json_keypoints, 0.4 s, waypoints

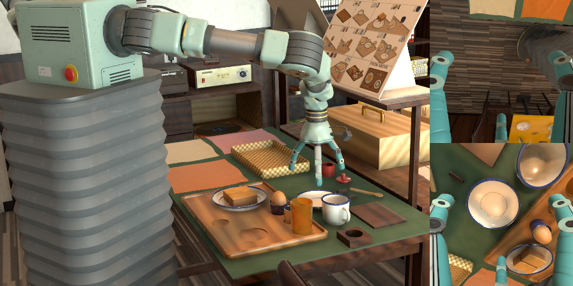R 432 -455 113, 0 0 -100, -88 48 0, 142, tips 0 -82 147, 70 40 147, -70 40 147. L 393 343 483, 0 0 -100, 0 -100 0, 142, tips 0 82 147, 71 -41 147, -71 -41 147. Base. Camera -961 -1205 702, 75 60 -30, 61 -79 -6
{"right": {"points": [431.3, -455.7, 233.1, 502.4, -494.4, 113.1, 360.6, -416.0, 113.2], "thumb": [0.0, -81.6, 146.9], "index": [70.4, 40.4, 146.9], "middle": [-70.4, 40.4, 146.7]}, "left": {"points": [393.3, 343.1, 603.5, 393.1, 262.0, 483.5, 393.1, 424.1, 483.4], "thumb": [0.0, 82.0, 146.6], "index": [71.1, -41.1, 146.5], "middle": [-71.1, -41.0, 146.5]}, "base": [0.0, 0.0, 0.000]}

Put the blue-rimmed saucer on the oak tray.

{"right": {"points": [451.3, -447.6, 168.9, 523.0, -486.5, 49.3, 381.0, -408.3, 48.6], "thumb": [0.0, -81.8, 146.9], "index": [70.4, 40.3, 146.9], "middle": [-70.3, 40.3, 146.8]}, "left": {"points": [392.9, 343.2, 603.5, 392.8, 262.1, 483.6, 392.8, 424.2, 483.5]}}
